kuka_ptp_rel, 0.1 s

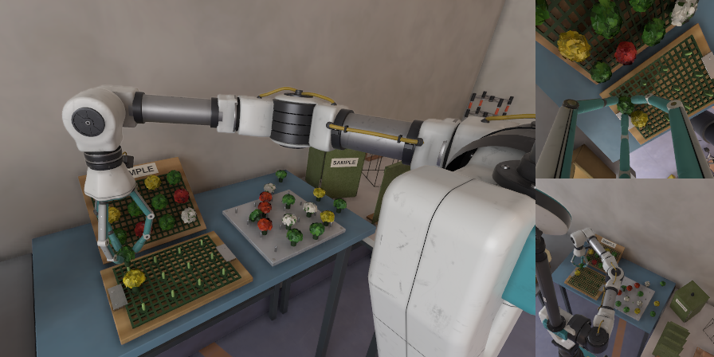R joints 90 -14 -83 52 -98 94 41, 528 256 896, 0 0 -100, -91 -42 0, 29, tips 0 -20 198, 18 10 199, -20 11 199. Torso joints 303. Base. Camera -32 310 1345, 71 -53 -47, -57 -82 6

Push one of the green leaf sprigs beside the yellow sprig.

PTP_REL {A1 -0.21, A2 -0.02, A3 -0.15, A4 -0.17, A5 -0.11, A6 -0.22, A7 -0.14}
GRIP(14.3)
SET_middle({middle_x -0.3, middle_y -1.5, middle_z 0.1})
